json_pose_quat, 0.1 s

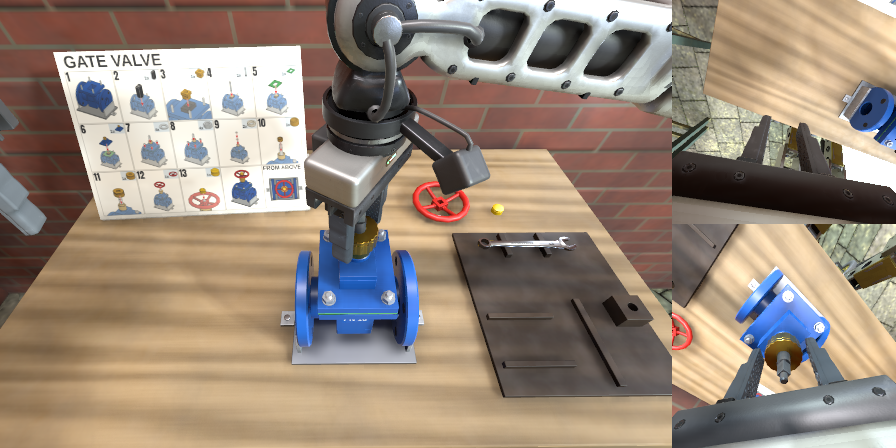R 344 -24 209, 0 0 -100, -84 54 0, 53. L 300 284 274, 0 0 -100, 17 -99 0, 33. Base. Head 0 49. Camera 118 0 476, 66 0 -75, 0 -100 0
{"right": {"position": [0.344, -0.024, 0.209], "rotation": [0.000, -0.478, 0.878, 0.002], "gripper": 0.053}, "left": {"position": [0.300, 0.284, 0.274], "rotation": [0.001, -0.996, -0.086, -0.001], "gripper": 0.033}, "base": [0.000, 0.000, 0.000], "head": [0.000, 0.849]}

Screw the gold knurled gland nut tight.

{"right": {"rotation": [0.000, -0.553, 0.833, 0.002]}}
